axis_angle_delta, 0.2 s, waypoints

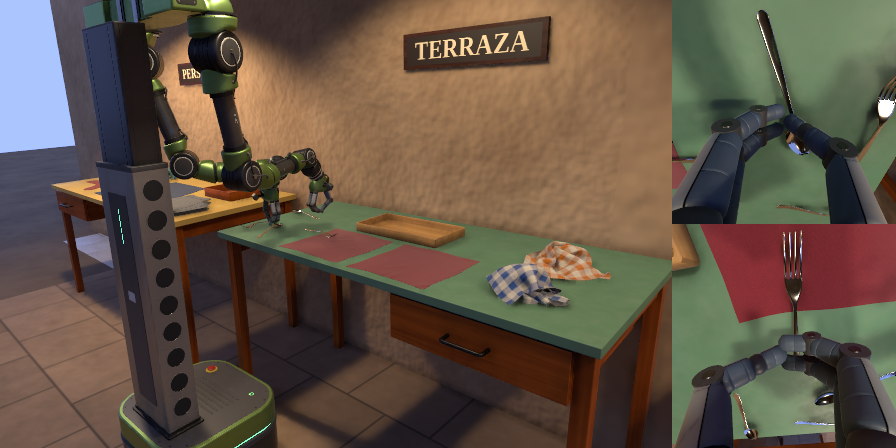R 553 -146 883, 0 0 -100, -100 8 0, 0, tips 0 -6 129, 12 4 130, -12 4 130. L 439 27 846, 0 0 -100, 10 99 0, 0, tips 0 8 145, 12 -8 146, -12 -7 146. Base. Camera -795 -1520 1355, 70 67 -26, 68 -73 -4

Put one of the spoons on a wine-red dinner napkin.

right position: 0.0 0.0 0.0; thumb: 0.0 0.1 -0.1; index: 0.0 -0.1 -0.1; middle: 0.0 -0.1 -0.1
left position: 0.1 0.5 -0.5; rotation: 0.00 0.01 1.00 9.5; gripper: 2.3; thumb: 0.0 1.2 0.1; index: 0.0 -1.1 0.1; middle: 0.0 -1.2 0.0
base: 0.0 0.0 0.0
